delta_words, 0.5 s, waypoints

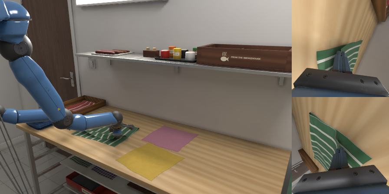R -190 683 1358, -7 79 61, 8 61 -79, 2. L -485 688 1504, 40 68 62, 36 -73 57, 2. Base. Camera 724, -1 30 95, 100 2 0

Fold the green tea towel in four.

R left 7 down 7 near 10 tipnear 3 ccw 2 tipright 1 close 1 L left 8 down 7 near 12 tipnear 1 close 2
